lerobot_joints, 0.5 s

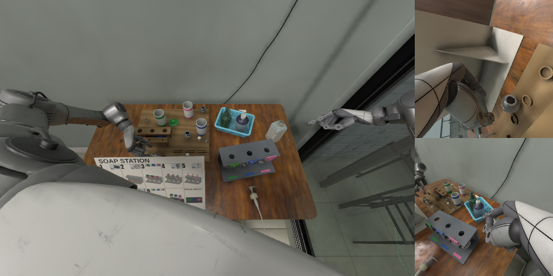R joints 35 44 -21 85 93 -84 -9, 618 -261 300, -47 33 -82, 68 73 -10, 0, tips 27 85 103, 30 114 134, 5 43 70, -11 40 63. L joints 27 68 -82 58 -37 79 -32, 369 449 98, 22 -64 -74, 95 32 0, 22, tips 14 -24 134, 16 -77 136, 7 -47 80, -11 -43 71. Torso joints 912. Base. Head 22 58. Camera 119 27 846, 49 20 -85, 37 -93 0
{"right_j1.pos": 35.5, "right_j2.pos": 44.2, "right_j3.pos": -20.9, "right_j4.pos": 84.6, "right_j5.pos": 92.9, "right_j6.pos": -83.7, "right_j7.pos": -9.0, "right_grip.pos": 0, "right_thumb_x.pos": 27.1, "right_thumb_y.pos": 85.2, "right_thumb_z.pos": 102.7, "right_index_x.pos": 30.3, "right_index_y.pos": 114.3, "right_index_z.pos": 134.1, "right_middle_x.pos": 5.3, "right_middle_y.pos": 43.3, "right_middle_z.pos": 70.3, "right_ring_x.pos": -10.8, "right_ring_y.pos": 40.3, "right_ring_z.pos": 63.0, "left_j1.pos": 26.8, "left_j2.pos": 67.9, "left_j3.pos": -82.3, "left_j4.pos": 58.2, "left_j5.pos": -37.3, "left_j6.pos": 79.3, "left_j7.pos": -31.8, "left_grip.pos": 21, "left_thumb_x.pos": 14.2, "left_thumb_y.pos": -24.2, "left_thumb_z.pos": 134.2, "left_index_x.pos": 16.5, "left_index_y.pos": -77.1, "left_index_z.pos": 135.8, "left_middle_x.pos": 6.8, "left_middle_y.pos": -47.1, "left_middle_z.pos": 79.7, "left_ring_x.pos": -10.7, "left_ring_y.pos": -43.4, "left_ring_z.pos": 71.3, "t1.pos": 912.0, "forward.pos": 0.0, "left.pos": 0.0, "turn_left.pos": 0.0, "pan.pos": 21.9, "tilt.pos": 58.1}

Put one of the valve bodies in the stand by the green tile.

{"right_j1.pos": 35.4, "right_j2.pos": 44.2, "right_j3.pos": -20.9, "right_j4.pos": 84.7, "right_j5.pos": 92.9, "right_j6.pos": -83.7, "right_j7.pos": -9.0, "right_grip.pos": 0, "right_thumb_x.pos": 27.4, "right_thumb_y.pos": 85.6, "right_thumb_z.pos": 102.1, "right_index_x.pos": 30.8, "right_index_y.pos": 118.2, "right_index_z.pos": 131.8, "right_middle_x.pos": 5.6, "right_middle_y.pos": 43.2, "right_middle_z.pos": 70.0, "right_ring_x.pos": -10.8, "right_ring_y.pos": 40.1, "right_ring_z.pos": 63.7, "left_j1.pos": 26.8, "left_j2.pos": 59.8, "left_j3.pos": -84.0, "left_j4.pos": 45.3, "left_j5.pos": -38.1, "left_j6.pos": 82.4, "left_j7.pos": -36.8, "left_grip.pos": 21, "left_thumb_x.pos": 13.9, "left_thumb_y.pos": -24.4, "left_thumb_z.pos": 134.1, "left_index_x.pos": 16.4, "left_index_y.pos": -76.7, "left_index_z.pos": 135.7, "left_middle_x.pos": 6.6, "left_middle_y.pos": -47.4, "left_middle_z.pos": 79.5, "left_ring_x.pos": -10.4, "left_ring_y.pos": -44.0, "left_ring_z.pos": 71.3, "t1.pos": 912.0, "forward.pos": 0.0, "left.pos": 0.0, "turn_left.pos": 0.0, "pan.pos": 21.8, "tilt.pos": 58.1}
